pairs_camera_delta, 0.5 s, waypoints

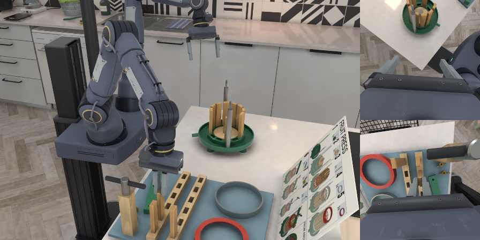R -54 194 996, -4 93 37, -94 -16 30, 10. L 105 -273 1536, 11 99 11, -97 13 -22, 110. Base. Camera 789, -1 -87 -49

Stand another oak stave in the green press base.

R: position x=+4 y=-23 z=-9 rotation rx=+0.0 ry=+0.0 rz=+0.0 grip=-10 | L: position x=+0 y=+0 z=+0 | base forward=+0 left=+0 turn_left=+0.0
